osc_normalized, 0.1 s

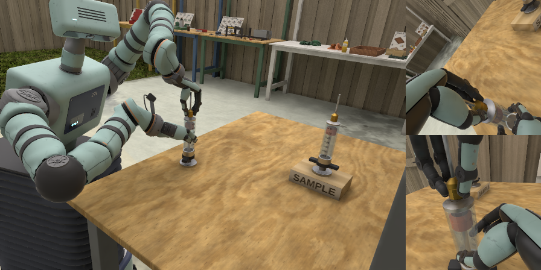R 509 -3 90, 20 76 -61, 97 -26 0, 17, tips 12 19 104, 12 59 105, 6 38 52. L 510 -1 176, 0 0 -100, -56 -83 0, 10, tips 12 -28 105, 20 -51 106, 5 -50 105. Base. Camera 769 -837 480, -23 89 -39, 96 27 5

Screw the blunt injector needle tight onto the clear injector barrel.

[0.000, 0.000, 0.000, 0.000, 0.000, 0.000, 0.95, 0.000, 0.000, 0.000, 0.000, 0.000, 0.000, 0.000, 0.000, 0.000, 0.000, 0.000, 0.000, -0.001, 0.000, -0.338, 1.00, 0.000, 0.000, 0.000, 0.000, 0.000, 0.000, 0.000, 0.000, 0.000, 0.000, 0.000, 0.000]
